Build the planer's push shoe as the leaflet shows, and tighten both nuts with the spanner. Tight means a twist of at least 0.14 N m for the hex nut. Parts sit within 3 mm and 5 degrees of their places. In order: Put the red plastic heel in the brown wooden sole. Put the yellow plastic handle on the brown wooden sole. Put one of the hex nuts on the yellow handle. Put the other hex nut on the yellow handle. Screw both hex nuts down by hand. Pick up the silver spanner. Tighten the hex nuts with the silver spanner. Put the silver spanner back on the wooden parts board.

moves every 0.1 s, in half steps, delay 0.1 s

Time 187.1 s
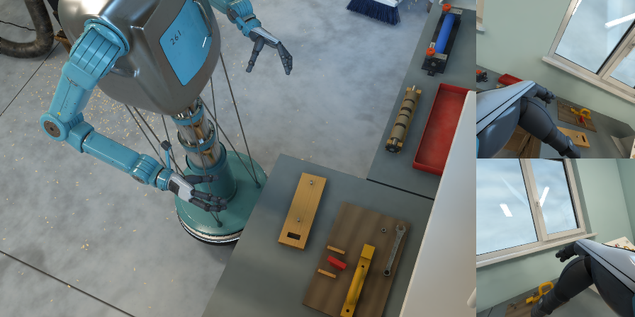C557 R440791404590542509526463411096t515488623i521606624m504606625e330761454 L478783501487540409401494511096t515512623i521394624m504394625e415768605

hold
B500497504
B500488515
B500476530
B500464543
B500455554
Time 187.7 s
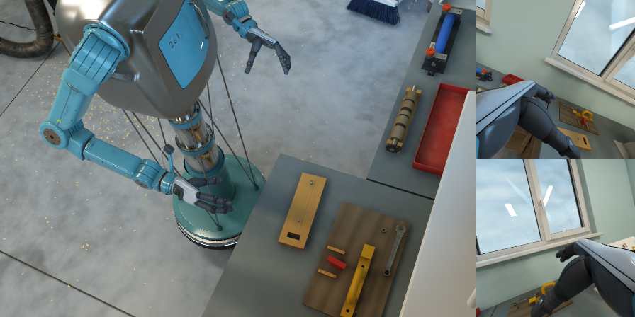C557 R445790400589542517534462414096t515488623i521606624m504606625e332761440 L475783500495539408400494503096t515512623i521394624m504394625e403768597

B501449562
B502446568
B502445570
B502446568
B502449562
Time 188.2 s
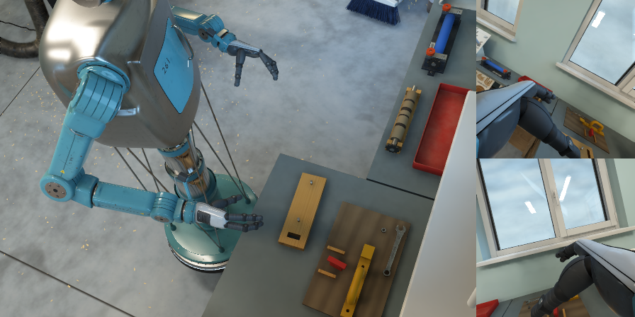C557 R464791387582542539555463425096t515488623i521606624m504606625e344761397 L467782491519540410403494477096t515512623i521394624m504394625e372768567

B501456554
B501465544
B500475532
B500486518
hold
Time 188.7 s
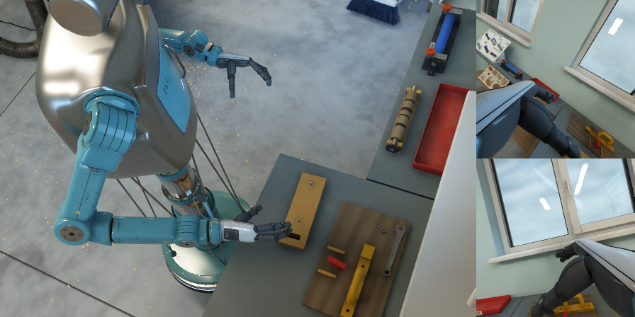C557 R477791381575541551566463434096t515488623i521606624m504606625e356761373 L463782485532540414408494462096t515512623i521394624m504394625e359768546

hold
hold
hold
hold
hold
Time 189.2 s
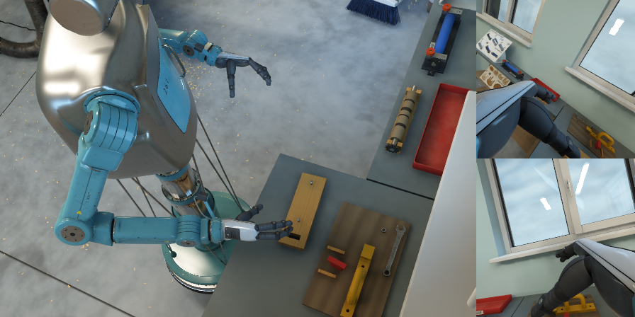C557 R476791382575542551565463434096t515488623i521606624m504606625e356761374 L463782485532540414407494463096t515512623i521394624m504394625e359768547

hold
hold
hold
hold
L507496501504504499500
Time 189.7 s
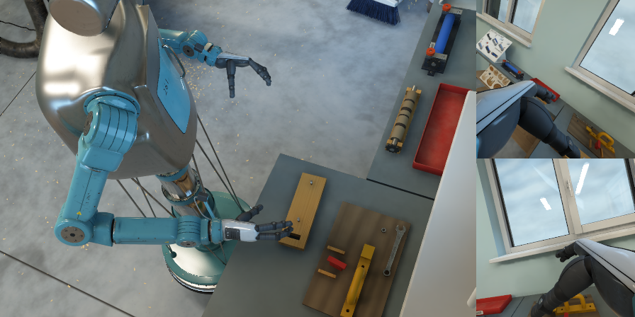C557 R476791382575542551565463434096t515488623i521606624m504606625e356761374 L463782485532540414407494463096t515512623i521394624m504394625e359768546

L518492504511508494500
L537486506520514489500
L552482507527520485500
L565476509534524480500
L572470510540528478500
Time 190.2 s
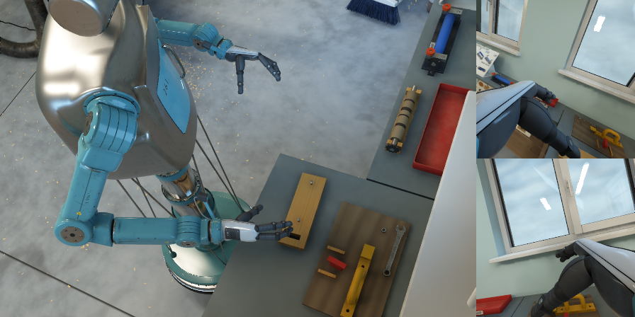C557 R476791382575542551565463434096t515488623i521606624m504606625e356761374 L474779487525553419403511477096t515512623i521394624m504394625e376768557

L576470512543530478500
L576470512543530478500
L576468512541532476500
L575468510541532476500
L575470510541530476500
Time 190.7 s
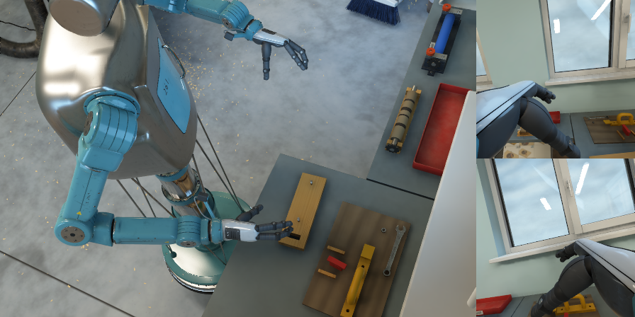C557 R476791382575542551565463434096t515488623i521606624m504606625e356761374 L494772490519577439407534515096t515512623i521394624m504394625e408756570

L575470510543530478500
L575468507543530478500
L574470509541530476500
L566474507537528478500
L554478506531522480500
